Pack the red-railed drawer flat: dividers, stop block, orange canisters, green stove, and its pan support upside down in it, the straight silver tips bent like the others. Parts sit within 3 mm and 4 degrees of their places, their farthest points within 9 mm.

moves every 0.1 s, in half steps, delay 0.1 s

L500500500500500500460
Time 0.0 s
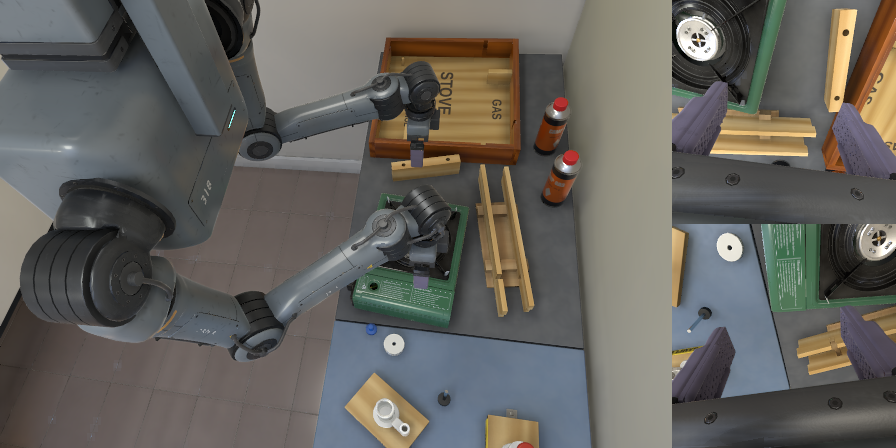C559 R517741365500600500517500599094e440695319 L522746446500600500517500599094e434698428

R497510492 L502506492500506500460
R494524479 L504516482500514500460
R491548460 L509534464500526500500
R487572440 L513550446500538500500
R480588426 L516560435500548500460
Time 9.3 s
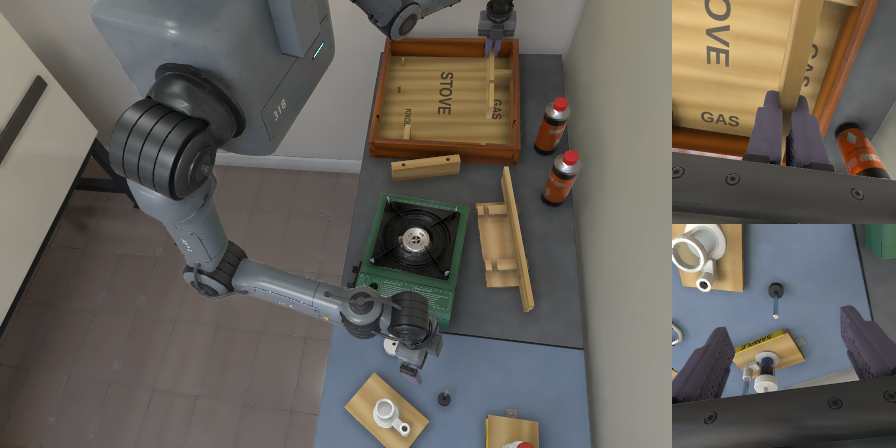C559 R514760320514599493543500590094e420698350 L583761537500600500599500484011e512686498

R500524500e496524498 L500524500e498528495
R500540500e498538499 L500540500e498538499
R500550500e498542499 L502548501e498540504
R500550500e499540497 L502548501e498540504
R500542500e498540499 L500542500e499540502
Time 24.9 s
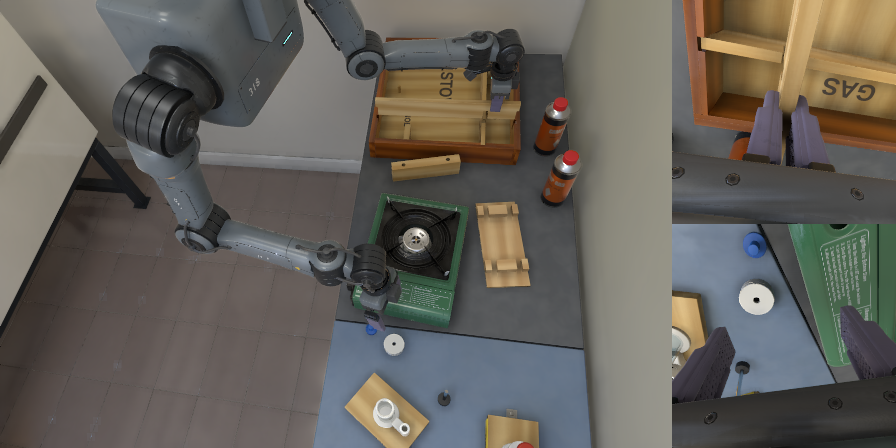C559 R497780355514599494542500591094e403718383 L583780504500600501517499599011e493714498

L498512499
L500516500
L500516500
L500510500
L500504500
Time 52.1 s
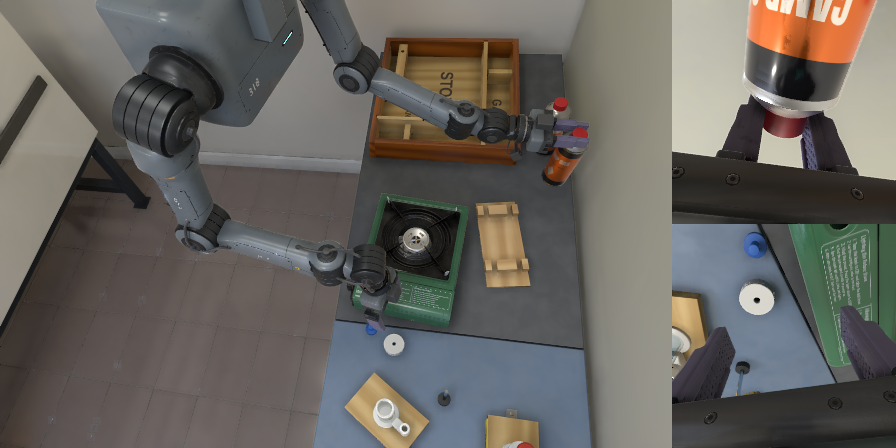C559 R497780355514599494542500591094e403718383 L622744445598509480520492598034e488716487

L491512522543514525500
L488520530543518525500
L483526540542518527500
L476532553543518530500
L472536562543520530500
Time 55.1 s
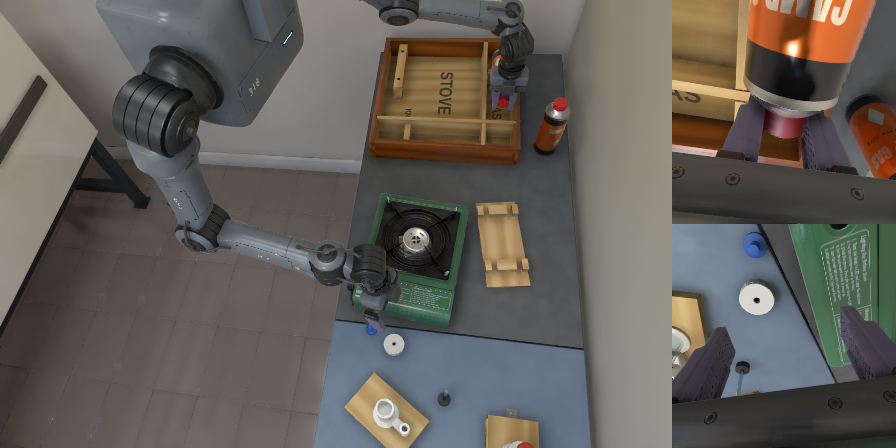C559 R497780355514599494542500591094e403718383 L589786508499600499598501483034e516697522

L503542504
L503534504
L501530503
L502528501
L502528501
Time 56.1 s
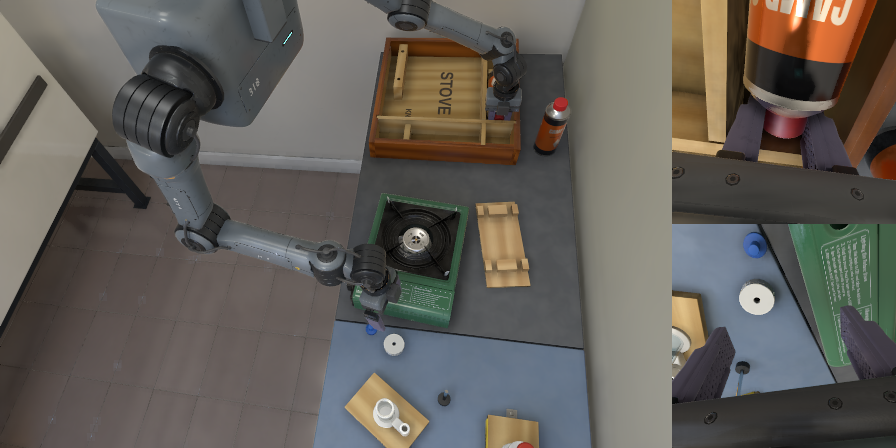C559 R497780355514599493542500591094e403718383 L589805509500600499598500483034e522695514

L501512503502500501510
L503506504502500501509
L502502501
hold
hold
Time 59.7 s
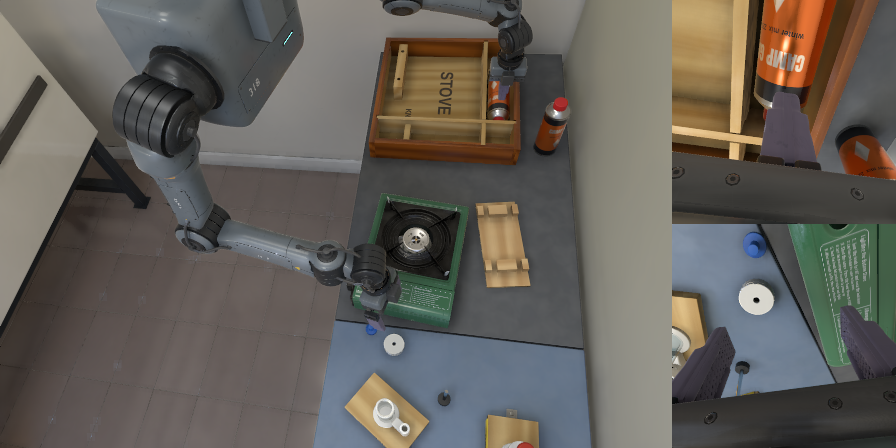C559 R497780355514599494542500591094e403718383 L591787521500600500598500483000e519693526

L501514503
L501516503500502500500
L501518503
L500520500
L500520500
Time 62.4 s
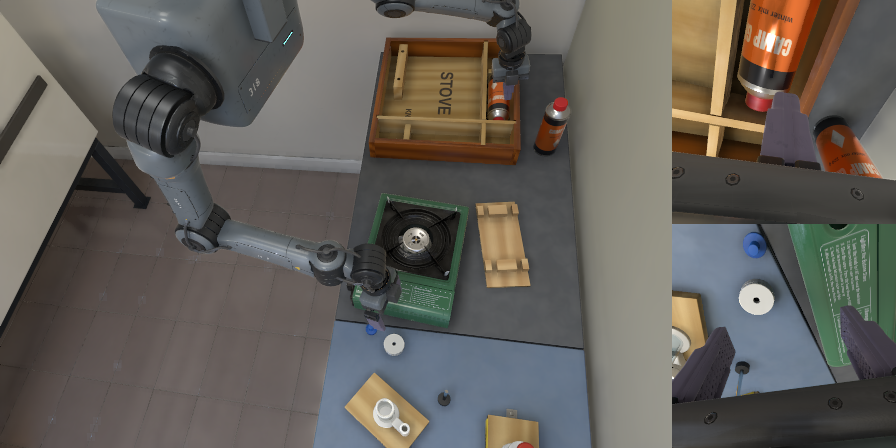C559 R497780355514599494542500591094e403718383 L596783517511599498599488497002e515696528

L541458462486458469540
L541456462482456469537
L542456460479458470500
L541458462477460469500
L542456460476460468500
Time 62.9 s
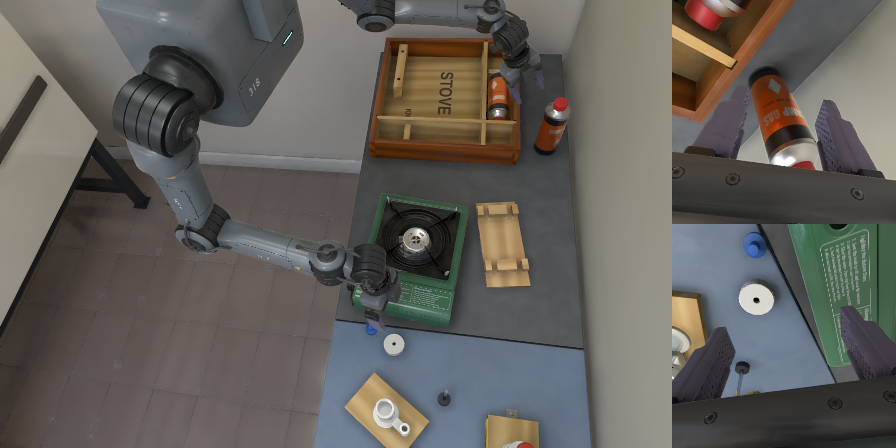C559 R497780355514599494542500591094e403718383 L607771506541591493585465540060e502704527

L539456461473462469500
L540454459470464470500
L538456463467466471500
L537458465466468470500
L533468469466472465500
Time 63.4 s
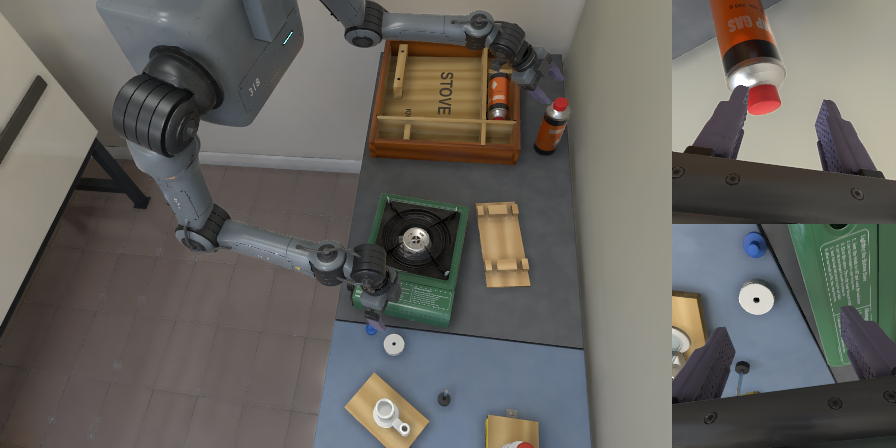C559 R497780355514599494542500591094e403718383 L618759496568572489552462576060e494710521

L526478475467476464500
L517490484466480461500
L513496491467484457500
L511500492466488457500
L511500492466490457500
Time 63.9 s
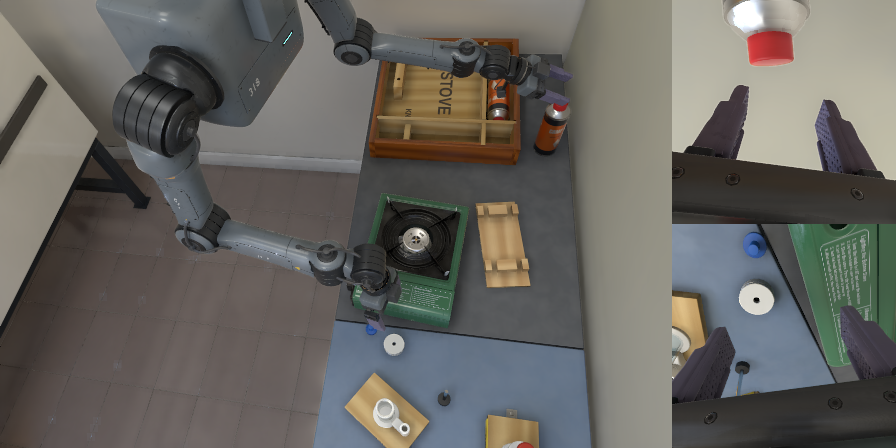C559 R497780355514599494542500591094e403718383 L624755491591538487524477594060e487715511

L510500494466494459500
L508498493467496462500
L504498495474498472500
L503498495485498481500
L501498498494500490500
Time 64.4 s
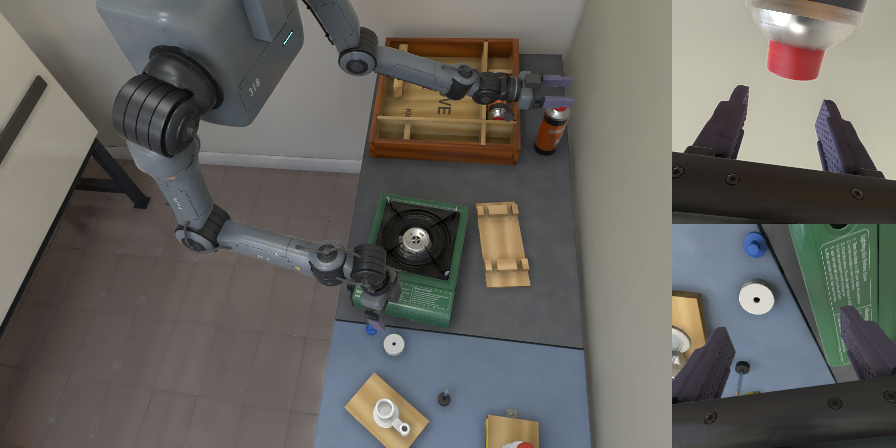C559 R497780355514599493542500591094e403718383 L626755489599503486514499599060e489715503

hold
L499500502500500500500
hold
L501502498
L501508498
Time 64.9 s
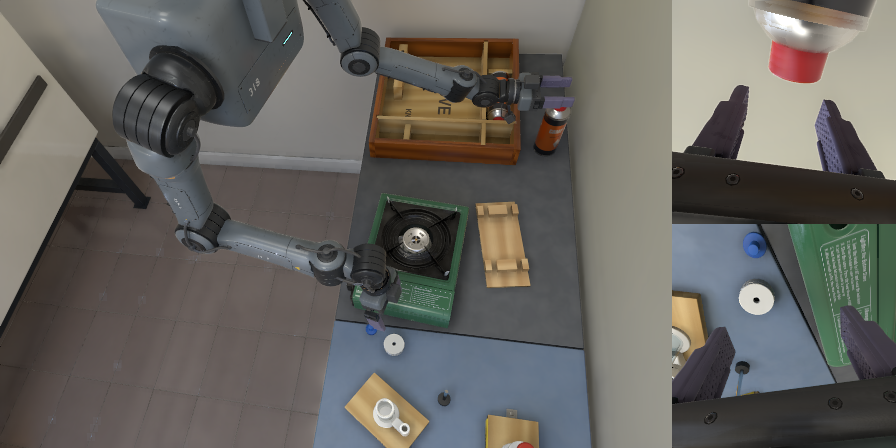C559 R497780355514599494542500591094e403718383 L626755489599500486514500599060e490715502

L500516500
L500524500
L500532500
L500534500
L500530500
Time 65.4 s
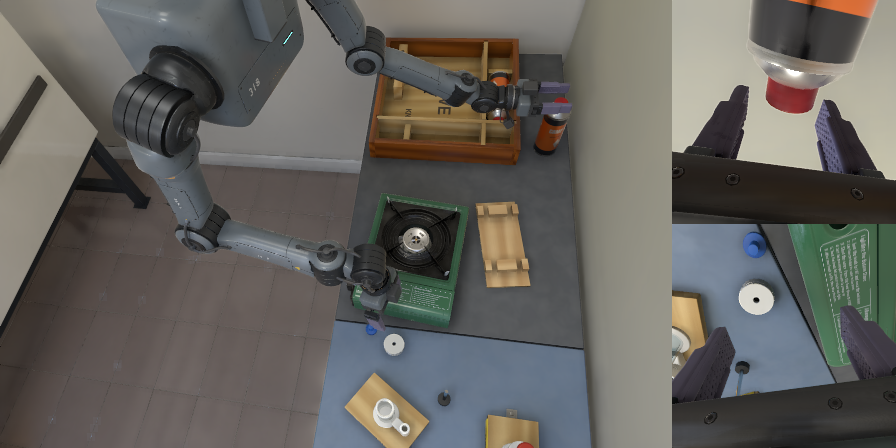C559 R497780355514599494542500591094e403718383 L626761489599500486514500599060e494714501

L502522501
L502514501
hold
hold
L500500500500500500460
L500500500500500500460
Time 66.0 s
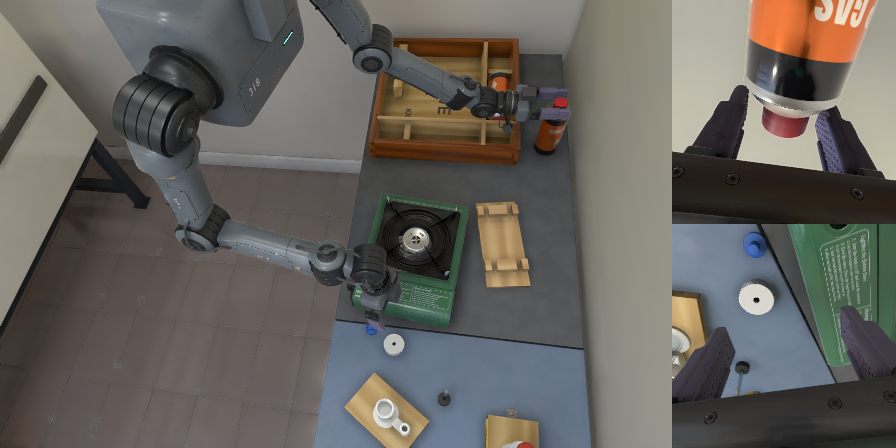C559 R497780355514599494542500591094e403718383 L626765489599500486514500599060e498712500

L500500500500500500460
hold
hold
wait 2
L500500500500500500460
L500500500500500500466
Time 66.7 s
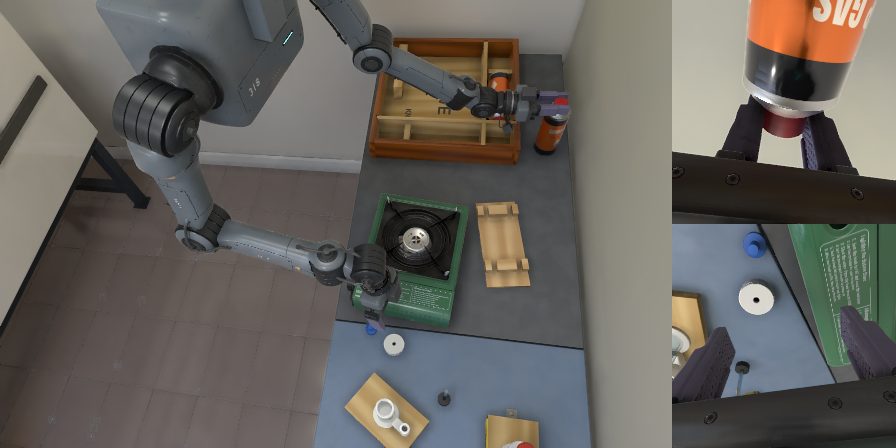C559 R497780355514599494542500591094e403718383 L626765489599500486514500599034e498712500

hold
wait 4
L500490500
L500478500
L502454501
L502432501
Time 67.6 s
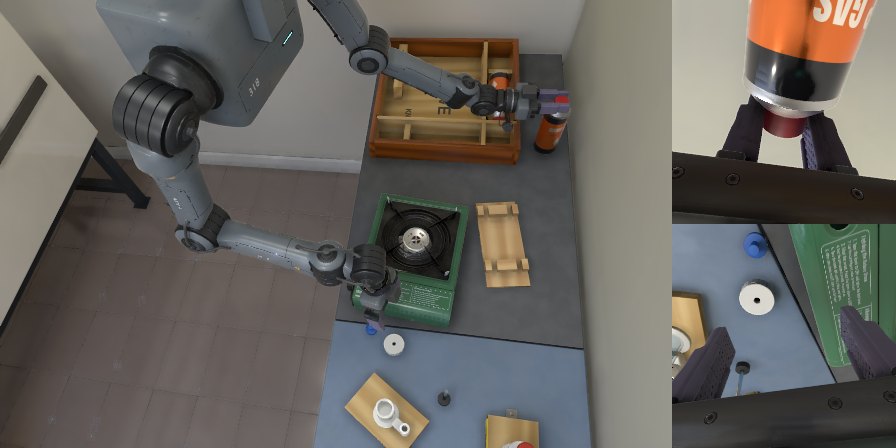C559 R497780355514599494542500591094e403718383 L626762489599500486514500599034e496713501

L496420500500500500500
L486420502501500503500
L462434504501500512500e430512511
L437454507502502519500e413512513
L408480511505502527500e401506521
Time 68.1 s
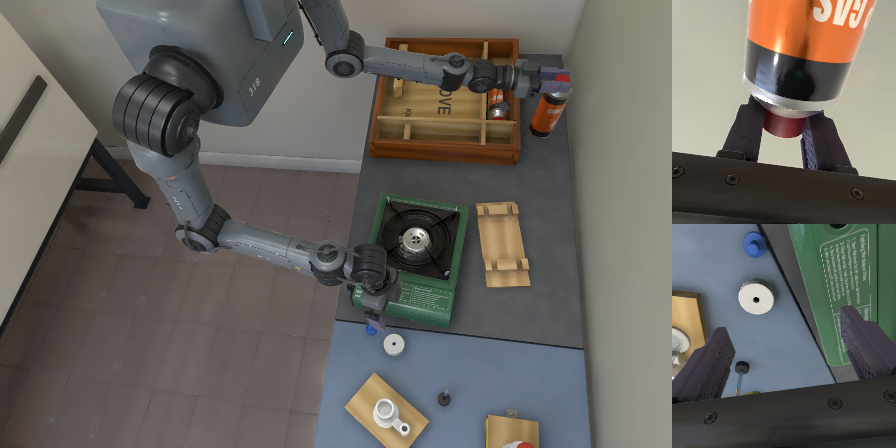C559 R497780355514599494542500591094e403718383 L620744489599509486514500599034e480717504

L392496512507502532500
L385502513507502537500
L385504513507502537500
L389504513506502534500
L397504510505502531500
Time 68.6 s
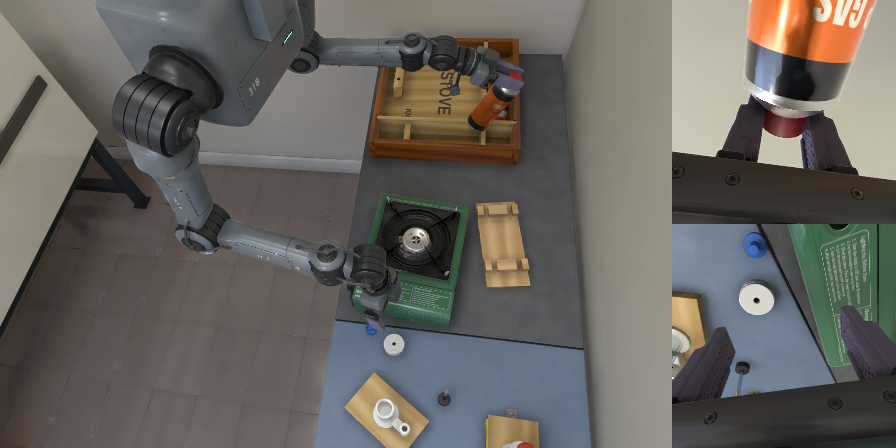C559 R497780355514599494542500591094e403718383 L589743493589542486516500599034e452716510

L423502507504502524500
L451500505501500516500
L479500503501500507500
L496500500
hold
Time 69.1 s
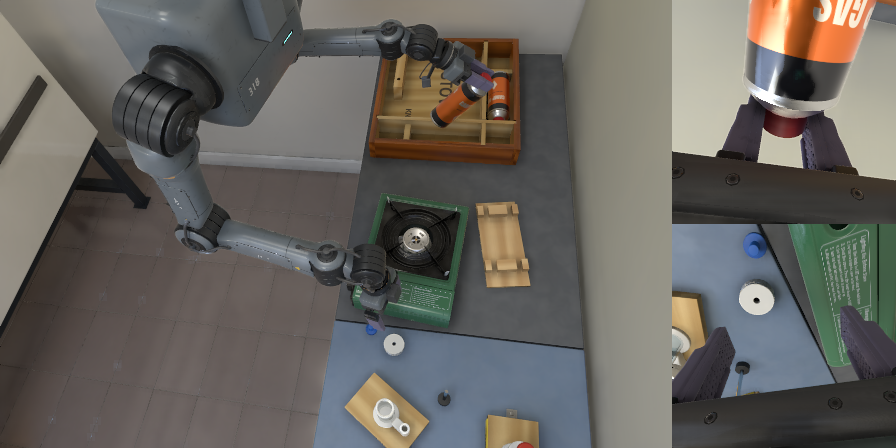C559 R497780355514599494542500591094e403718383 L573744494581557486517500599034e439712514

hold
L500512500
L500530500
L500550500
L500568500
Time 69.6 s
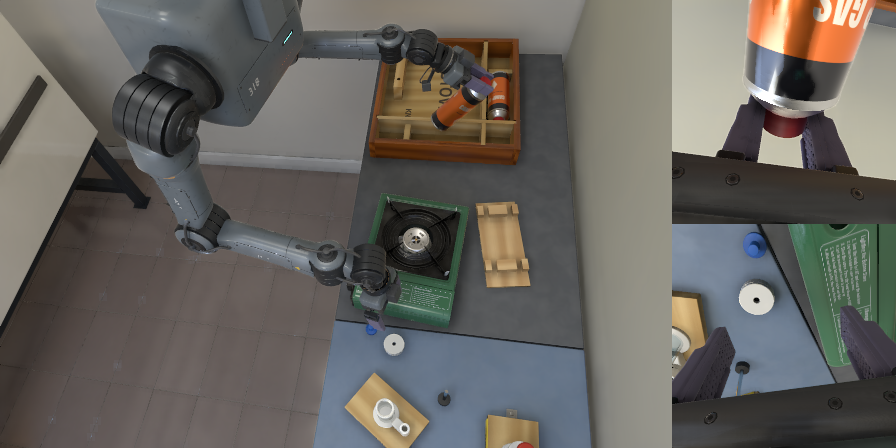C559 R497780355514599494542500591094e403718383 L573749494581556486517500599034e439712514

L497576501501500507500
L497576501502500514500
L497568501505500527500
L497560501507500541500
L496556500509500551500
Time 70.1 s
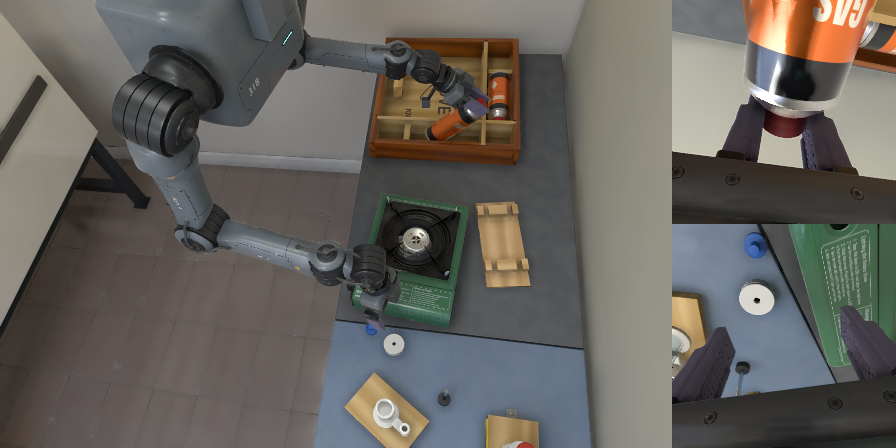C559 R497780355514599494542500591094e403718383 L573769494572568487517500599034e444714513

L495554502510500554500
L494556504510500556500
L494558504511500559500
L492552503510500558500
L491542500510500554500
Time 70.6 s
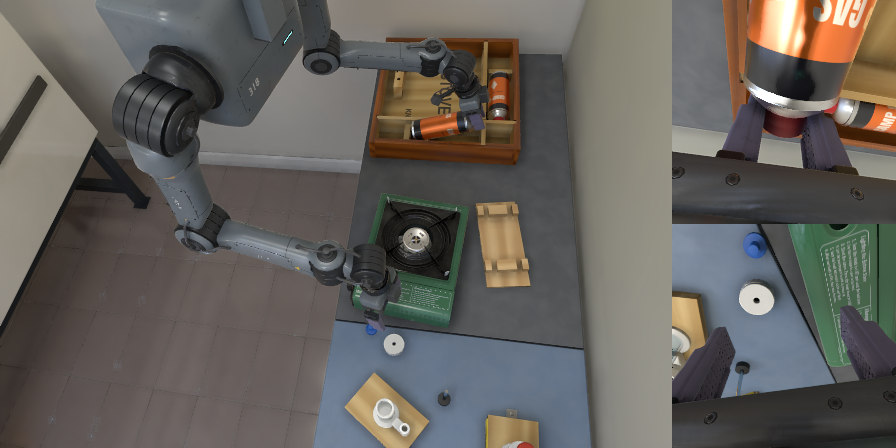C559 R497780355514599493542500591094e402718383 L571785495529596495517500599034e465717509

L489534499508500542500
L493528501506500529500
L495530502503500517500
L497530501
L497530501500500504500
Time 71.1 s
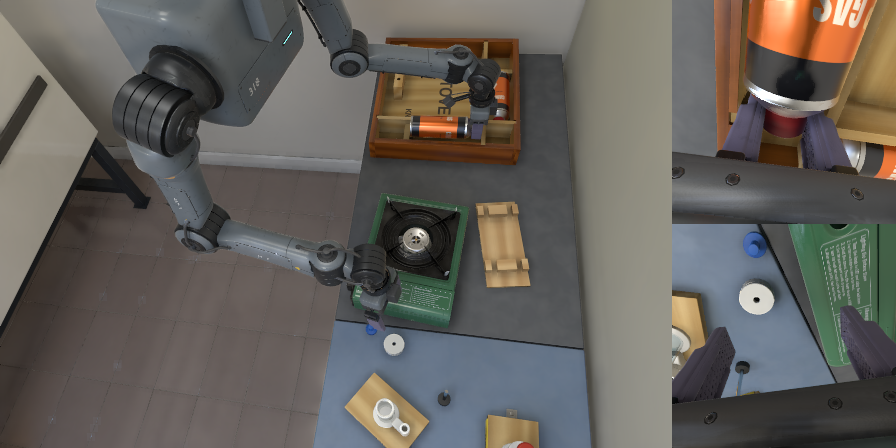C559 R497780355514599493542500591094e403718383 L570795495502600500517500599034e483717503

L497528501
L502526501
L500528500
L498526499
L498524499
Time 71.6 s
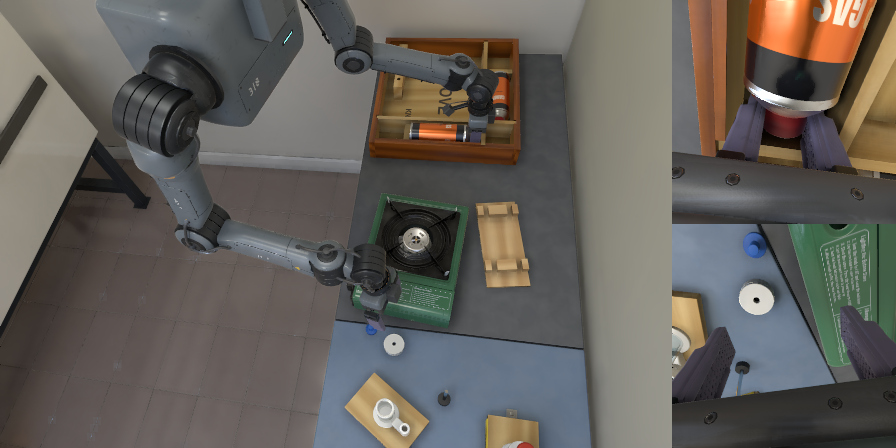C559 R497780355514599494542500591094e403718383 L569804495501600499517500599034e486716505

L500518500
L500512500501500503510
L502506501501500503509
hold
L497504501500500500500
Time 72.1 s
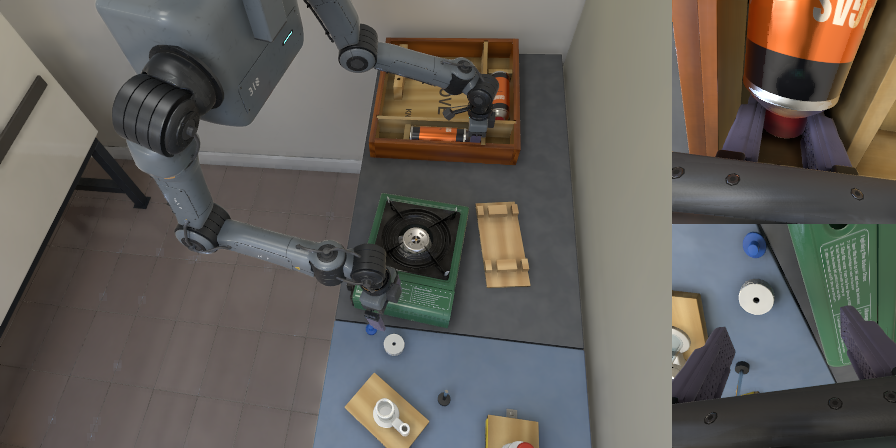C559 R497780355514599494542500591094e403717383 L570807495500600500517500599039e489715505

hold
hold
hold
hold
hold
L500484500
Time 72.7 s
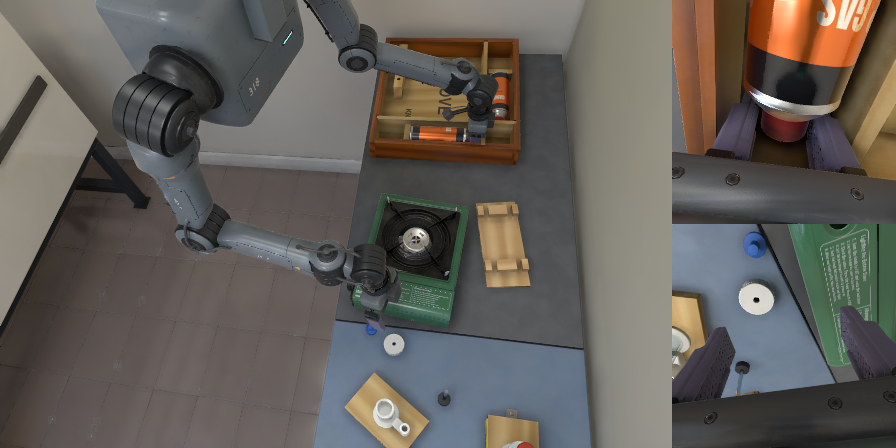C559 R497780355514599494542500591094e403718383 L569808495500600500517500599043e489715505

L500464500
L500448500
L497438501500500500460
L483446503500500500460
L466462506500500500460
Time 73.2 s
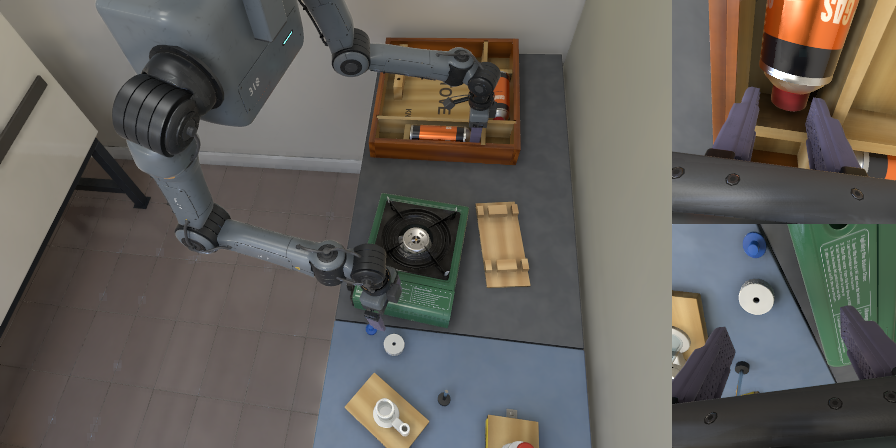C559 R497780355514599494542500591094e403718383 L569795495501600500517500599043e484716504

L451480509500500500460
L448494510
L463506508
L480512504
L493514501
